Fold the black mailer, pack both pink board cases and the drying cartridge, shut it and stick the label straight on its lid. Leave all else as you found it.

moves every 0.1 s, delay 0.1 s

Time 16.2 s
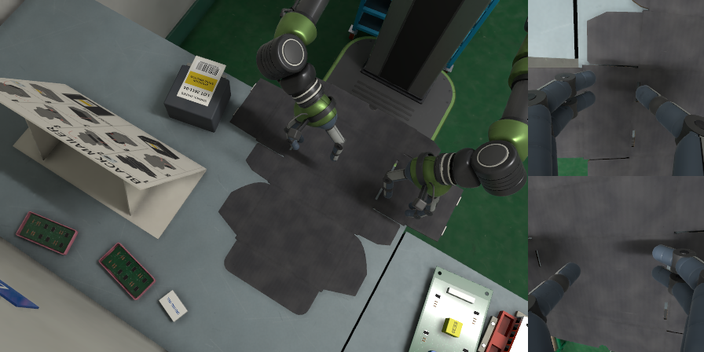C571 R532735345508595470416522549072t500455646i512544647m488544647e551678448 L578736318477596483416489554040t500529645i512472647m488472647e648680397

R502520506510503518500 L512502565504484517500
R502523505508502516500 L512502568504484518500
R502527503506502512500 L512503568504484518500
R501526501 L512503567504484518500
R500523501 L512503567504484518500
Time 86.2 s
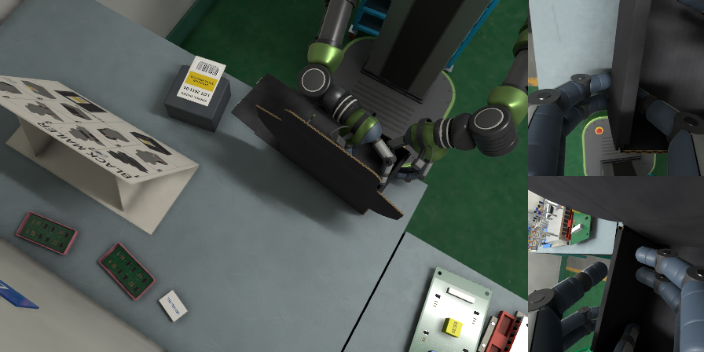C571 R562729326533552421431570517028t500482643i512528646m488528646e555679449 L580743337471594480421488560018t500519645i512485645m488484645e655682411

R468496531517503512500 L499453500503500496500t500512500
R465496533518503512500 L499451501503499496500i500493500
R467496534517503511500t500498500 L497461501502500496500m500497500
R472495536515502508500 L492474502501500496500t500501500
R479493543512501505500 L478487503499501494500i500499500
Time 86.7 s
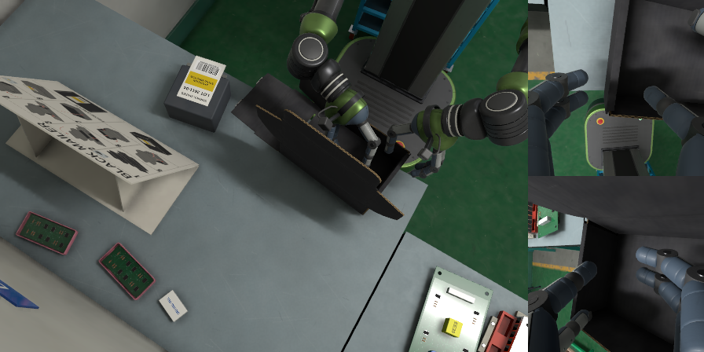C571 R550727337522571433422554532039t500472646i512528646m488528646e557681459 L579728337475595483420490559056t500537645i512464647m488464646e654682409

R483490551509500502500 L463496505498502492500
R486488558507500499500 L457503506498502491500
R487486563506500497500 L459507506498502492500
R489487564506500495500 L467512504498502494500
R491489564506500493500 L474518503498502496500
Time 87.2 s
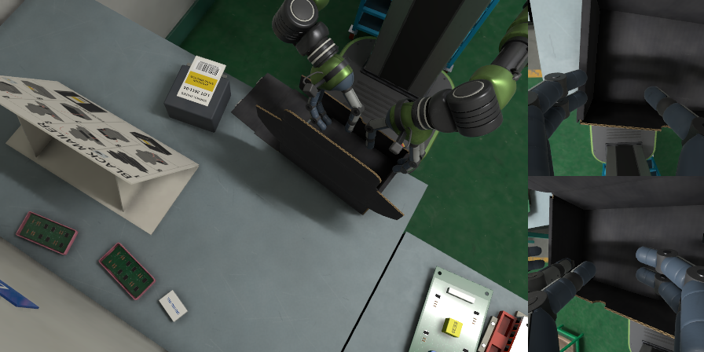C571 R541723361519580444421547540040t500471645i512528646m488528646e564682473 L565726339486597481421500561057t500538645i512463647m488463646e645680401

R494493565506499491500 L480528502
R497497566506498488500 L484538501
R499500558505498488500 L486544500
R499503547505498489500 L488545500500500500500
R500508533504498490500 L493538500
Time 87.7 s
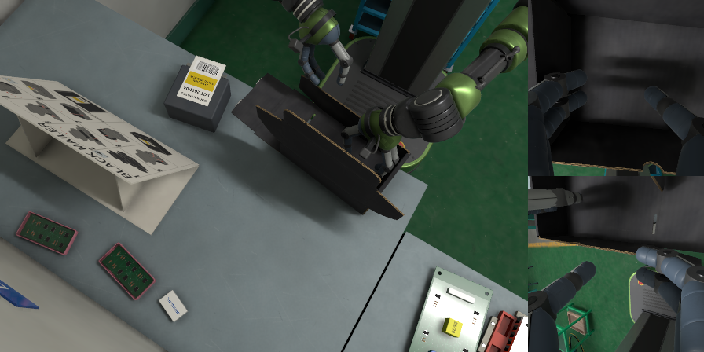C571 R539721384530581450427553543040t500471645i512528646m488528646e571681480 L558738339488597480422503562057t500538645i512463647m488463646e641679398

R500514520504499491500 L497529500
R501523510505499490500 L500518500
R501529504506499490500
R500526500505499492500
R499516499503500495500 Lt500501501
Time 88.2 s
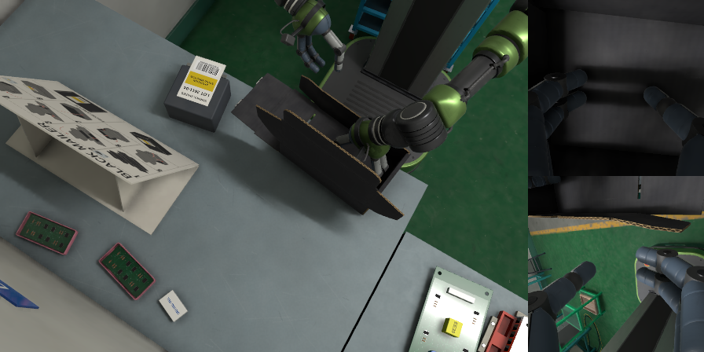C571 R540729393543579457435561546040t500471645i512528646m488528646e570681477 L556747339488597480422503562057t500537645i512463647m488463646e638679396

L502509501t500502501
Lm500501502
hold
hold
hold
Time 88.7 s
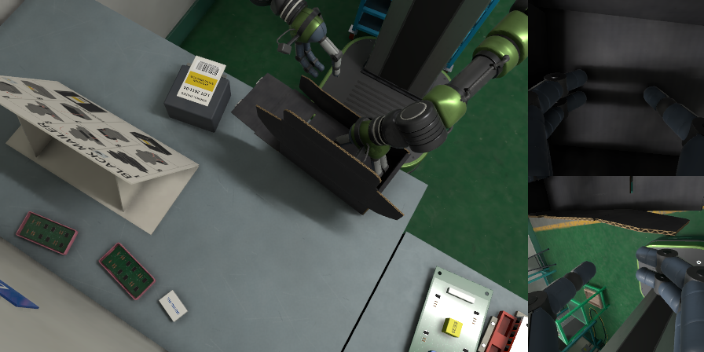C571 R540731393546578458437562547040t500471645i512528646m488528646e569682477 L556747339488597480422503562057t500537645i512463647m488463646e638679396

R500500499 Lt500503501m500501502
R500500498
hold
R499500498
Lt500503501
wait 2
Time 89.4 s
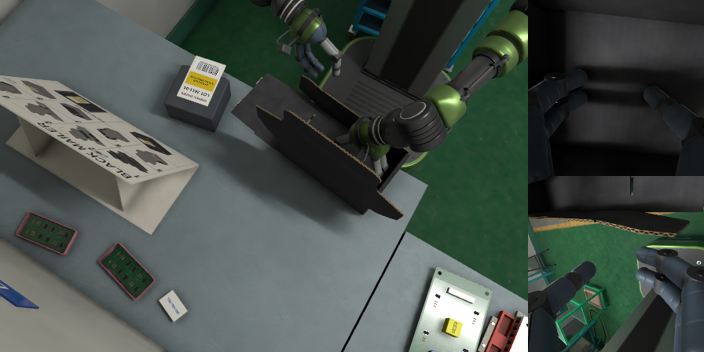C571 R539731393545578458437562547040t500471645i512528646m488528646e569682476 L556747339489597480422504562057t500537645i512463647m488463646e638679396

R490499493502500499500 Lt500504501
R479498487503500497500
R472498480504500497500
R472498477
R476499475502500499500
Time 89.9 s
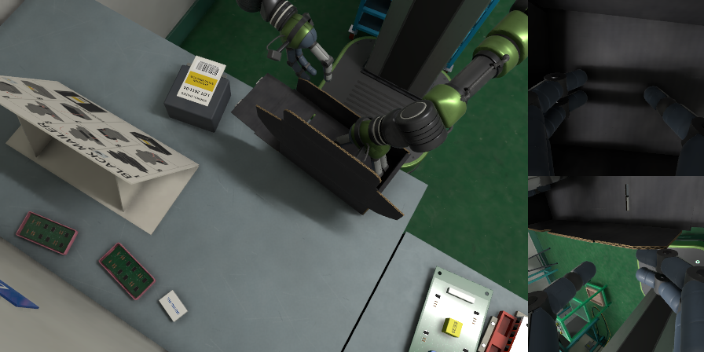C571 R533731389548578460438562549040t500471645i512528646m488528646e564682472 L556747339489597480422503562057t500538646i512463647m488463647e638679396

R481500475 Lt500504501
R486501472501500501500
R491502470501500502500
R499505469502499503500 Lt500505501m500500502
R506509470503498504500
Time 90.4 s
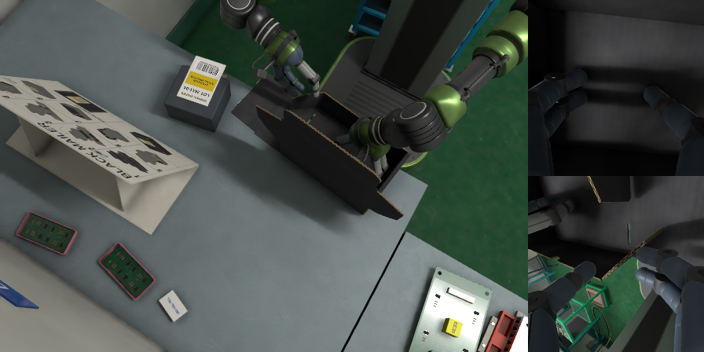C571 R527731378547579462438561550040t500471645i512528646m488528646e554681464 L556747339489597480422503562057t500537646i512463647m488463647e638679396

R512513472504496506500
R515515473505495507500i500499500
R518519476505493508500 Lm500499501
R521521478505491508500
R524520481505490507500
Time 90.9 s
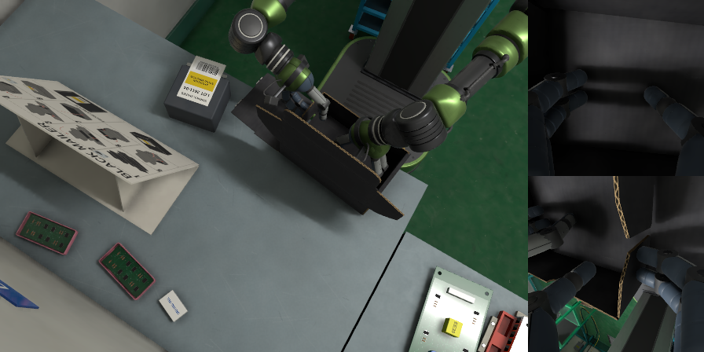C571 R532737367542585470430552549040t500471645i512528646m488528646e550680457 L556747339489597480422504562057t500538646i512463647m488463647e638679396

R526516484504490507500
R527513488503490506500
R528510492502491505500 Lt500506501
R531507498502491503500
R532504503501491502500
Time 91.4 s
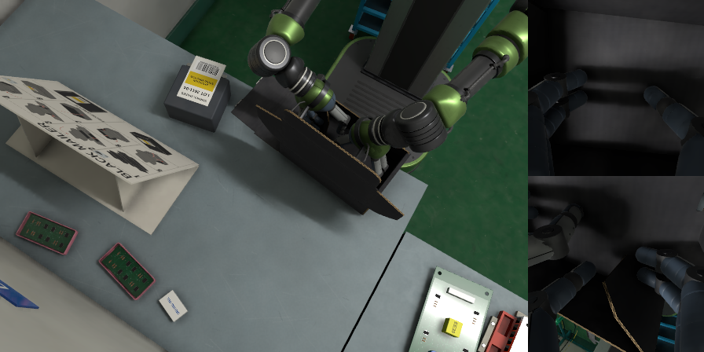C571 R542743362538590480419543541040t500471645i512528646m488529646e550679451 L556747339489597480422503562057t500538646i512463647m488463647e638679396

R525502505501493501500 Lt500506500
R512501503500497501500
R491499499500503498500
R474497497498509496500 Lm500498501
R463493500497512494500m500499500
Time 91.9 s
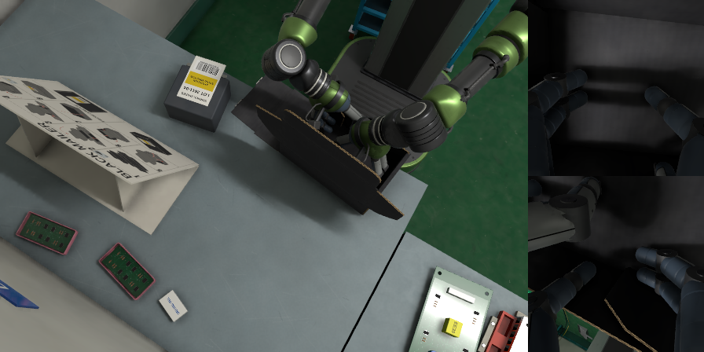C571 R548744363538591483417542537040t500471645i512528646m488528646e552680452 L556747339489597480422504562057t500538645i512463647m488464646e638679396

R461489506496514493500
R463486513494514493500m500499500
R467485519492514493500 Lt500506501m500498502
R475485519493512494500
R482483515494509496500
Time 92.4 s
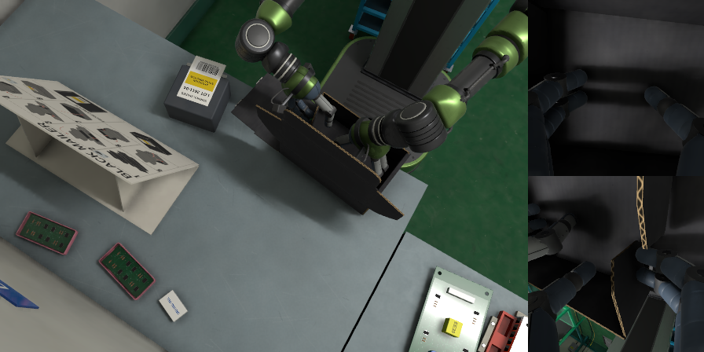C571 R533739366542585468430553548040t500471645i512528646m488528646e550680456 L556747339489597480422503562057t500538645i512463647m488463646e638679396

R489478510496505497500m500501500 Lm500497502
R493473507497503497500
R492476507497501498500
R488483511
R478491518498500500500 Lt500506502
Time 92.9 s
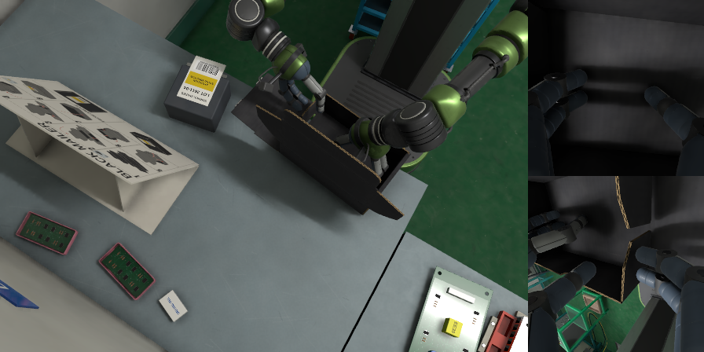C571 R528729371543581461435558549040t500471645i512528646m488528646e553681461 L556747339489597480422504562057t500538645i512463647m488464646e638679396

R470496525497500501500
R471500527497501502500
R477504527496502503500 Lm500497501
R486512532493505506500
R491519539489509508500 Lm500497501
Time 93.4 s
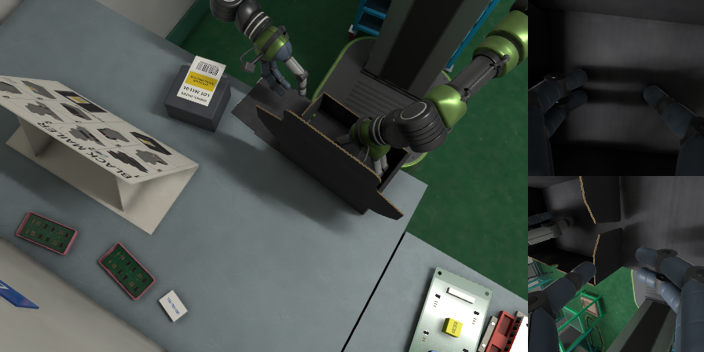C571 R518729381540580455435559547040t500471645i512528646m488528647e553681464 L556747339488597480422503562057t500537646i512463647m488463647e638679396

R494525547486512510500 Lt500507500
R494526550485513511500
R494527550485513512500 Lt500508500
R494527547485513511500
R495527538487513510500
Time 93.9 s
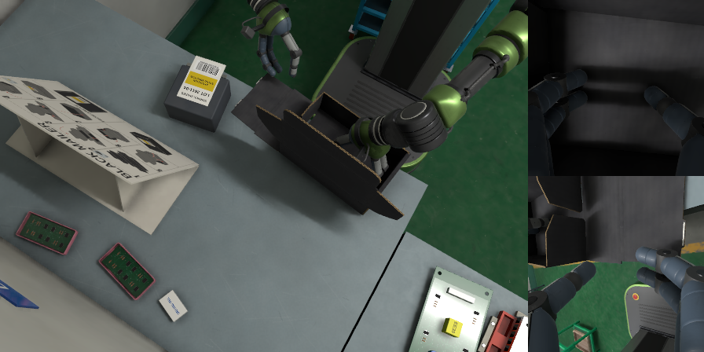C571 R515739400519572434434559546040t500471645i512528646m488528647e569682473 L556747339488597480422503562057t500538645i512463647m488463646e638679396

R495528529490513508500
R495532519491514507500
R493538512491516507500
R493544508491518507500 Lm500496502
R493545506492519507500
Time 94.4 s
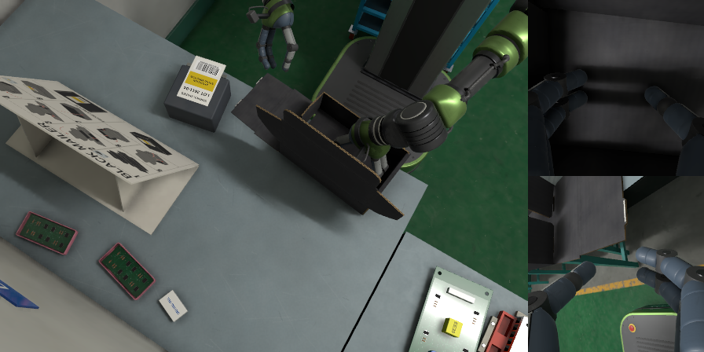C571 R512751408499563423437560549040t500471645i512528646m488528647e573681473 L556747339488597480422503562058t500538645i512463647m488463646e638679396

R495534504494515505500
R497519503
hold
hold
Lm500495501
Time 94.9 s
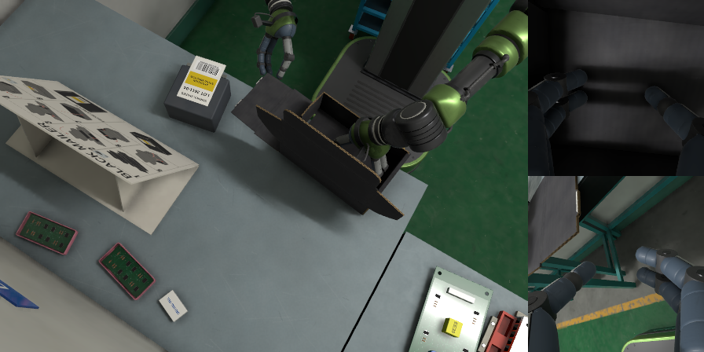C571 R510761410484557420442560555040t500471645i512528646m488528647e572682472 L556747339489597480421504562058t500538645i512463647m488463647e638679396

hold
R495501494499501500500t500495500i500505500m500505500
R487501485498503500500
R480502478496504500500m500504500 Lt500506501
R479502476496505500500
R482496481
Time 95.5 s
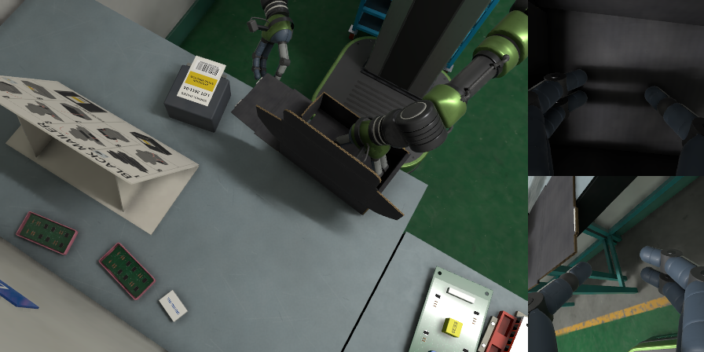C571 R506761405481555419444562555049t500466645i512532646m488533646e568682472 L556747339488597480421503562058t500538645i512463647m488463646e638679396

R489484490498503500500
R494472496499500500500
R500464497500498499500 Lt500507501m500496502
R502459495501495498500
R504457493502493496500
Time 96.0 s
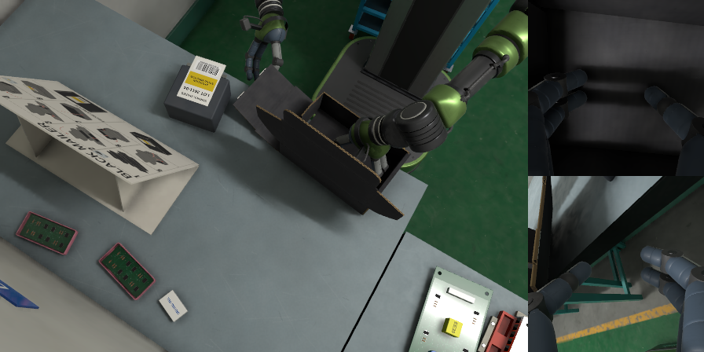C571 R503751401481554418444563554049t500466645i512532646m488533646e571682473 L556747339488597480421503562058t500538646i512463647m488463646e638679396

R506457490503491497500t500499500
R509460487505489498500
R513464484507488500500
R515465481508487501500
R518468479509488501500
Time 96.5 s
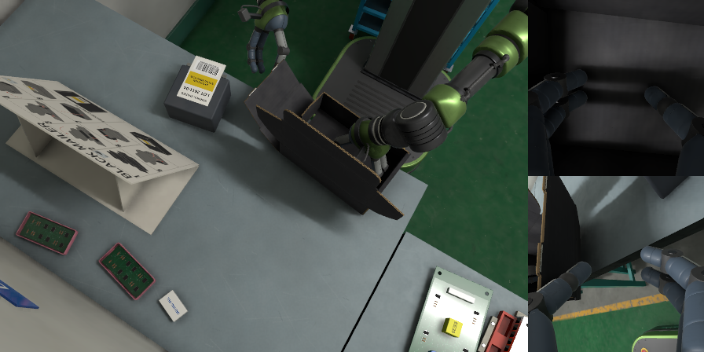C571 R506737397493560420439561551049t500466645i512532646m488533646e574681475 L556747339488597480421503562058t500538646i512463647m488463647e638679396

R521471476510489500500
R525476475511490498500 Lm500495502
R526480473510489497500
R527485472510488495500
R528490470510486495500
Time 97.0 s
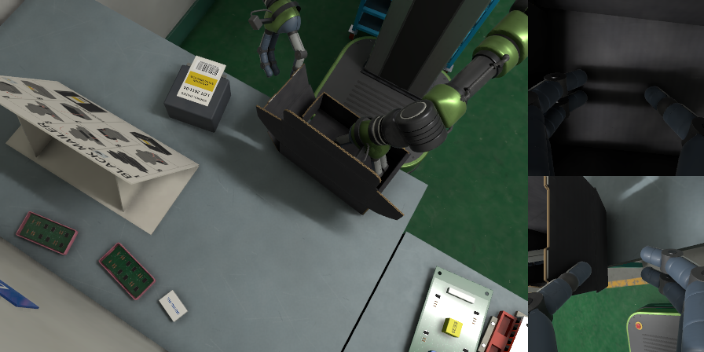C571 R516726388506570429432555549049t500466645i512532646m488533646e574681477 L556747339489597480421503562058t500538646i512463647m488463647e638679396

R528495469510485494500
R528501469509484493500
R526507470508485493500 Lm500495501
R524511472507488494500
R522515477505493498500 Lt500506500
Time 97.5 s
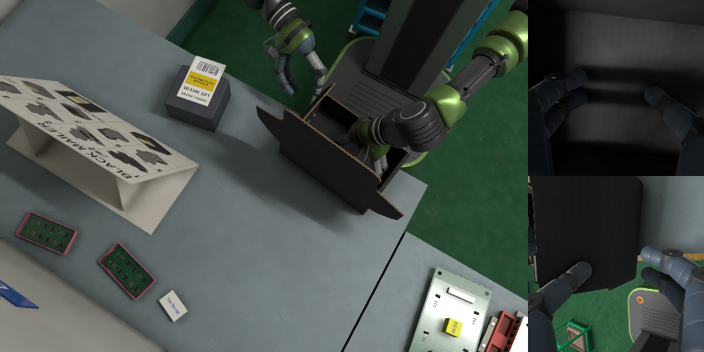C571 R527726376526577442427555541049t500467645i512532646m488533646e565682473 L556747339489597480421504562058t500538646i512463647m488463647e638679396

R521518481504500502500t500497501 Lm500495501
R520519488503506508500
R518517493504510512500t500496501
R514515497504511517500 Lt500507501
R509514497505510519500
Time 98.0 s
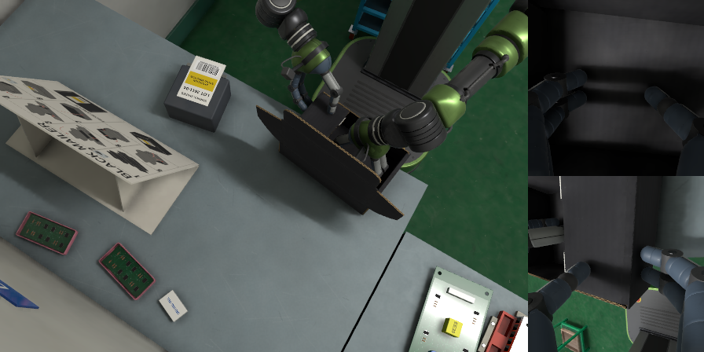C571 R535733370519582447425547547051t500464646i512532646m488533646e564682473 L556747339489597480421504562058t500538645i512463647m488463646e638679396

R505516498505509521500 Lm500495502
R503518497504509522500t500501500
R502516498502508519500t500503499i500498500m500498500
R500510499501505512500t500507498i500496499m500496499
Rt500506499 Lt500506501
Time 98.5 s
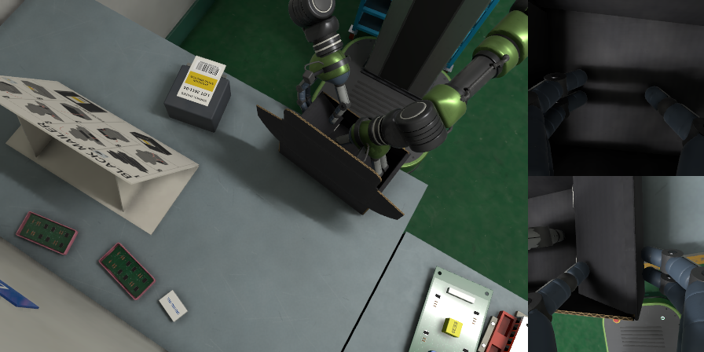C571 R536739370488586451422523558051t500465645i512532646m488533646e568681482 L556747339489597480421503562058t500539645i512463647m488463646e638679396

Ri500496499m500495499
Rt500505500m500496500
R500501499t500504500i500497500m500497500
Rt500502500i500499500m500498500 Lm500494502
R500501499t500501500m500499500
